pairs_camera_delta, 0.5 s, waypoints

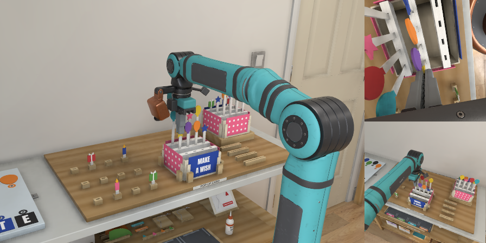R -7 28 1312, -3 94 35, 53 31 -79, 2. Base. Camera 654, 4 -94 -35

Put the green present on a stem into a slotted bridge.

position x=+0 y=+1 z=+0 rotation rx=-0.1 ry=-0.5 rz=+0.1 grip=+14 | base forward=+0 left=+0 turn_left=+0.0
